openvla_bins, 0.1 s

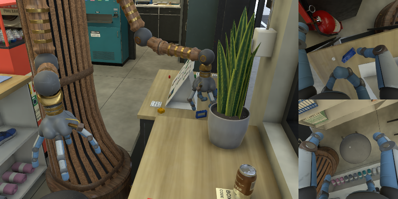R -298 206 899, 10 91 39, -97 18 -19, 195, tips 0 -110 179, 109 0 179, 0 109 179, -109 0 179. L 298 39 1391, 1 91 41, -95 13 -28, 80, tips 0 50 179, 140 0 161, 0 -50 179, 26 0 113. Base. Camera 1487, 0 -89 -45

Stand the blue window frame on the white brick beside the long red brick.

128 128 128 128 128 128 255 128 128 128 128 128 128 128 128 128 128 128 128 128 134 130 128 128 128 104 128 128 128 128 128 128 128 128 128 128 128 128 128 128 128
